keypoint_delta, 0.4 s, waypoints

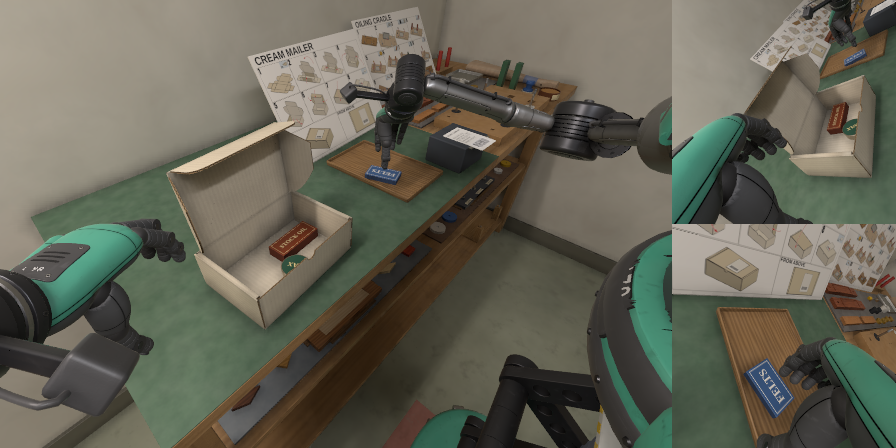R 105 376 682, -1 100 -1, -1 1 100, 64, tips 15 7 124, 21 86 126, 4 86 125, -13 87 122, -28 89 109. L -187 276 210, 2 94 33, -6 33 -94, 80, tips 15 1 124, 21 -94 125, 4 -94 125, -12 -95 122, -27 -95 107. Base. Camera 477, -1 65 76, 100 1 0

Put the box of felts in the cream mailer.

R516518553468501512531501491t500499500i500499500m500499500r500499500l500501500 L500500500500499504500502496t500500500i500500500m500500500r500500500l500499500 B500500500
